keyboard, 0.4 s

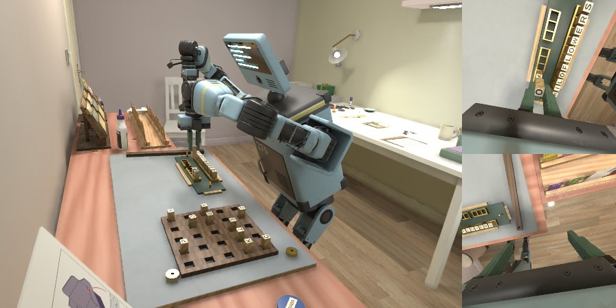R -191 251 1479, 0 100 0, -39 0 92, 110. L -121 378 1085, 0 100 0, 92 0 39, 16. Base. Camera 1509, 2 35 94, 100 -4 0

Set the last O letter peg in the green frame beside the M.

L> a4 f41 w14 e1 x16
